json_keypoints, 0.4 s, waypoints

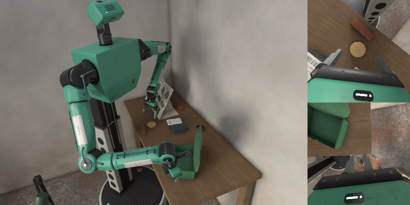R 539 -150 178, 1 22 -98, 86 -50 -10, 28. L 25 336 111, -4 -21 -98, -98 19 0, 108. Base. Camera 910 -731 1016, -54 68 -50, 81 57 -9
{"right": {"points": [537.7, -175.8, 295.1, 518.3, -137.7, 180.4, 559.9, -162.2, 175.5]}, "left": {"points": [29.9, 361.3, 228.5, -38.0, 348.2, 111.5, 87.3, 323.5, 111.2]}, "base": [0.0, 0.0, 0.000]}

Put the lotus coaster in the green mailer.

{"right": {"points": [538.2, -176.4, 295.0, 518.8, -138.3, 180.3, 560.4, -162.7, 175.4]}, "left": {"points": [26.6, 364.2, 133.4, -41.4, 350.9, 16.4, 84.0, 326.4, 16.1]}}
